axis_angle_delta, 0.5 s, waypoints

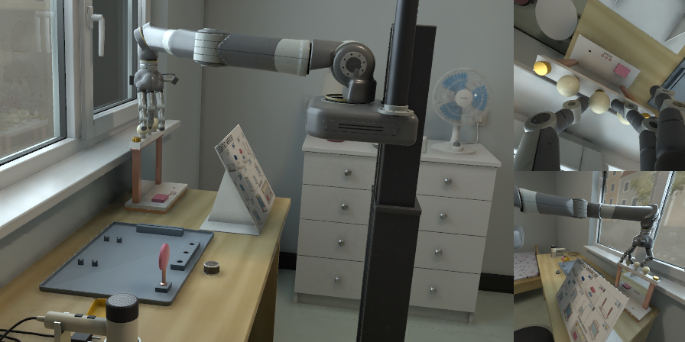R 725 -282 285, 0 -1 -100, -44 90 0, 39, tips 0 -31 175, 30 95 177, 0 31 179, -30 103 173. Base. Camera 86 1724 653, 12 -96 -25, -99 -14 5

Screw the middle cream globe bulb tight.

position: 0.0 0.0 0.3; rotation: 0.00 0.00 1.00 17.2; gripper: 4.3; thumb: 0.0 -0.2 0.0; index: 0.0 2.7 -1.7; middle: 0.0 0.1 0.0; ring: 0.0 2.0 -1.5
base: 0.0 0.0 0.0
